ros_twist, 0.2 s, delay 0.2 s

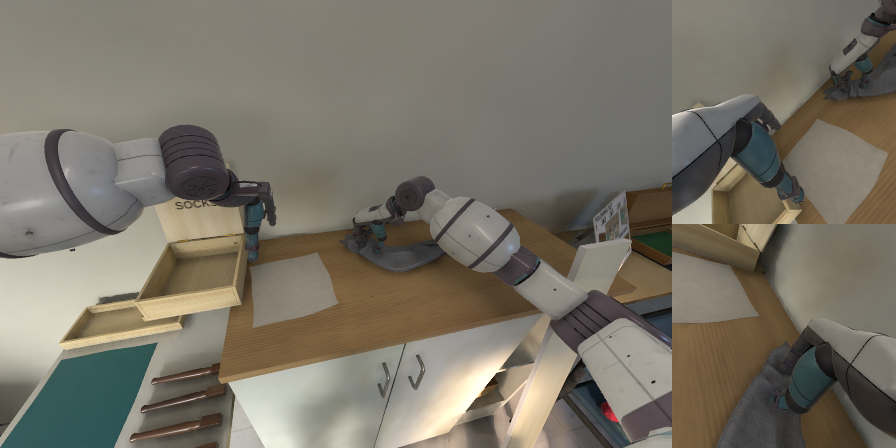R 707 -247 23, 2 1 -100, 73 69 2, 24, tips 21 19 153, 24 72 155, 9 54 93. L 601 55 190, 1 -1 -100, -95 31 -1, 76, tips 21 7 153, 21 -124 155, 9 -54 93. Camera 118 -18 538, 80 -17 -57, -21 -98 0

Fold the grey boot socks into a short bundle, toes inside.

right_twist: {linear: {x: 0.000, y: 0.000, z: 0.000}, angular: {x: 0.00, y: 0.00, z: 0.00}}
right_gripper: {position: 0.018}
right_thumb: {thumb_x: 0.000, thumb_y: 0.000, thumb_z: 0.000}
right_index: {index_x: 0.002, index_y: -0.019, index_z: -0.007}
right_middle: {middle_x: 0.000, middle_y: 0.000, middle_z: 0.000}
left_twist: {linear: {x: 0.000, y: 0.000, z: 0.000}, angular: {x: 0.00, y: 0.00, z: 0.00}}
left_gripper: {position: 0.075}
left_thumb: {thumb_x: 0.000, thumb_y: 0.000, thumb_z: 0.000}
left_index: {index_x: 0.000, index_y: 0.000, index_z: 0.000}
left_middle: {middle_x: 0.000, middle_y: 0.000, middle_z: 0.000}
